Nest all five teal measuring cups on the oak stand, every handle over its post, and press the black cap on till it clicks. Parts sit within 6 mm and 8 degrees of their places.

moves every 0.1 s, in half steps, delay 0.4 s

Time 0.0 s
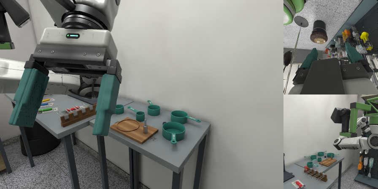C519 R474527295489581442599506488094e452535388

hold
B502499500
B507497500
B514495500
B520493500
B526491500
B531489500
B534488500
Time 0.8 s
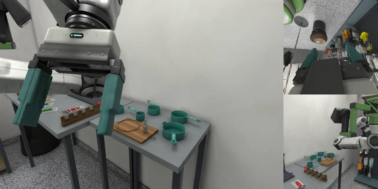C519 R476527296489581443599505488094e454535388

B536487500
B537487500
B537487500
B534487500
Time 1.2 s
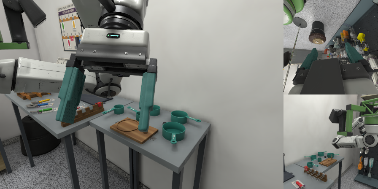C519 R488527298489581442599505488094e465535390

B531489501
B527491500
B521492500
B515494500
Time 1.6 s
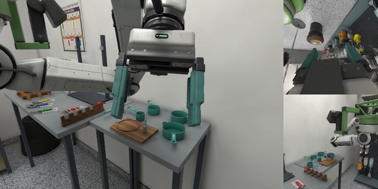C519 R505527301489581442599505488094e482535394

B508497500
hold
R498498499
hold
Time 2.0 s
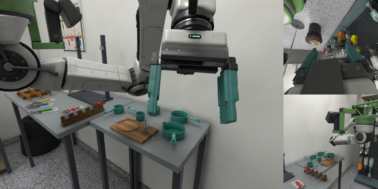C519 R517527304489581442599506488094e494535396

hold
R500496500
R500488500e500488500
R498476499e500476500
R498462499e500464500
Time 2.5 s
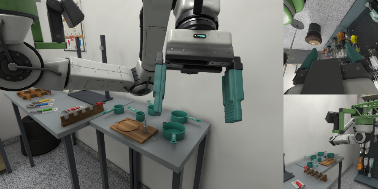C519 R518527304489581442599506488094e496535396

R500452500e502454501
R500448500e503450499
R500452500e503454499
R500462500e500462500
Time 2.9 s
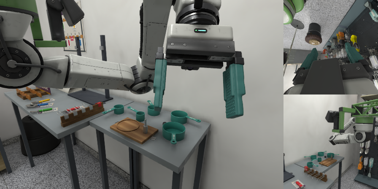C519 R518524304489581442599505488094e496533396

R500464500e500464500
R500462500e500464500
R498462499e500462500
R498464499e498464499
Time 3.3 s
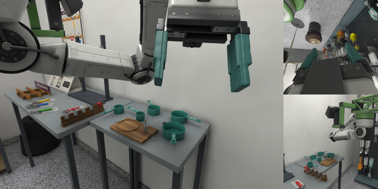C519 R518514304489581442599505488094e497523396

R500460500e500458500
R500460500e500460500
R500462500e500462500
R500462500e500464500
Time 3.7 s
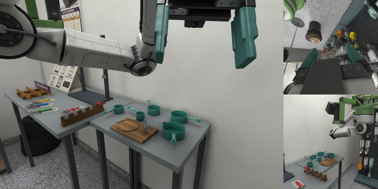C519 R518506304489581442599506488094e497515396

R500464500e500464500
R500464500e500464500
R498464499e500464500
R498466499e498466499
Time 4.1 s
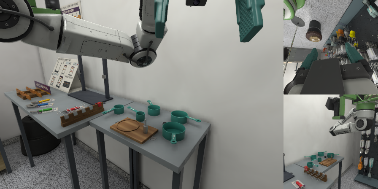C519 R518498304489581442599506488094e497506396

R500474500e496474500
hold
R500498500
hold
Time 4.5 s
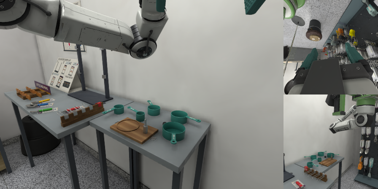C519 R518490304489581442599506488094e497499396

hold
hold
R499504506503500497460e495490511
R501516518510500492460e488476526
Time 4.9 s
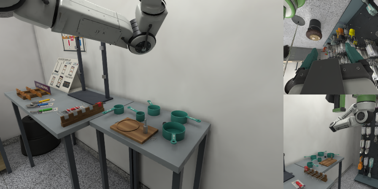C519 R518487304489581442599506488094e496496396

R500540544523500482460e475466546
R500564572537500473500e457452566
R502582597546502470460e440436578
R504592612549504474460e437450571
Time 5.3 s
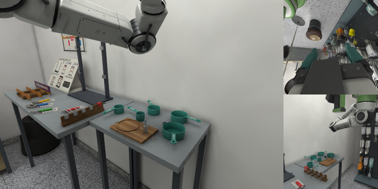C519 R518487304489582443599505488094e496495397

R505596616547506479462e433458566
R504596618542508484500e432478557
R505590621537508486500
R506592619536508488500
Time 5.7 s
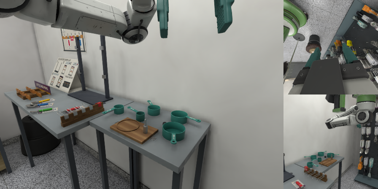C519 R518500318504593464599491487070e488485410

R506590617539508487500
R505588616543506487500
R505586616552504486500
R506586613563504487500
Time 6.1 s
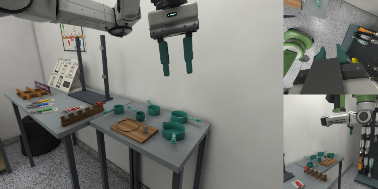C519 R519520343516599494596483478034e473482422

R508584604572502491500e546468481
R507582591572500495500e587450458
R505578566557498500500e585478453
R504574539535498500500
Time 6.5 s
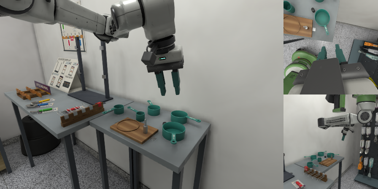C519 R520540368525594524593483468032e462485428

R502562514517498501500
R501546503
R501526498
R500510500
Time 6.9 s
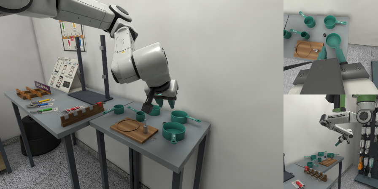C519 R521557388528572564593497462032e474480422

hold
hold
hold
hold
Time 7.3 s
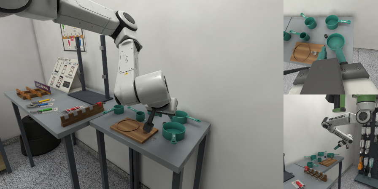C519 R522568390527567569593501463032e478486418

hold
R504500495500498500500
R508502493500494500500
R517514486500488500500e525510478
R523526482501482498500e541512463
R527544479501480498500e542528455
R524556480500482500500
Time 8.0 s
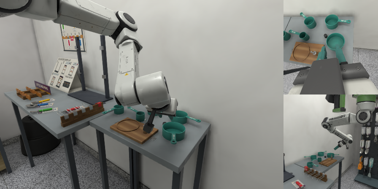C519 R522568390527567569593500463032e479486417

R517560486500488500500
R509558491500494500500
R503548497
R501534498498500499493
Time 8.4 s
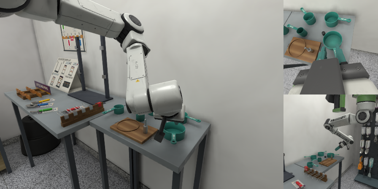C519 R527574386519566572597500474032e486490411

R500518500
R498508499
R500502500
hold
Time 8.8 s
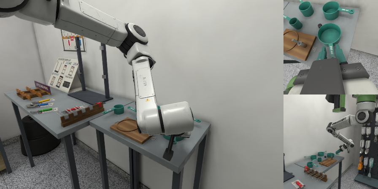C519 R529586384515566573598500480032e489499404

R500498500500500500474
hold
hold
hold
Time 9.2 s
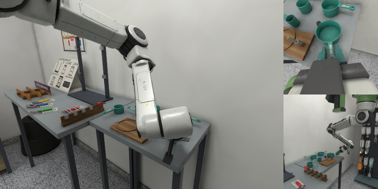C519 R529588384515567573598500480026e489500404

hold
hold
R500490500
R499476502500498500500
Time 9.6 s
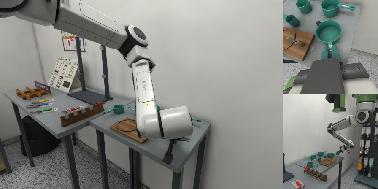C519 R529588384515567573598500480015e489500404

R493450506502492501500
R482426511502484501500
R466412522502470501500e495440526
R450414532500456500500e504412520
R441436539503446499500e508404512
